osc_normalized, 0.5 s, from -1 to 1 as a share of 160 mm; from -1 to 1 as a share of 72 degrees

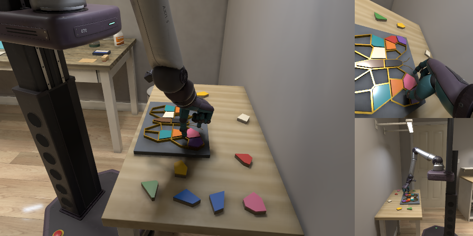R 450 28 48, 0 0 -100, 37 93 0, 35, tips 15 11 125, 15 79 126, 6 44 66, -10 42 58, -22 41 53. Base. Camera 614 -515 444, -31 78 -54, 93 38 2

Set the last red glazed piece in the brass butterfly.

[0.635, -0.110, 0.076, 0.000, 0.001, -0.151, 0.26, 0.000, 0.009, 0.000, 0.000, 0.000, 0.000, 0.000, 0.003, 0.029, 0.001, -0.001, 0.030, 0.001, -0.005, 0.023, 0.000, 0.000, 0.000]
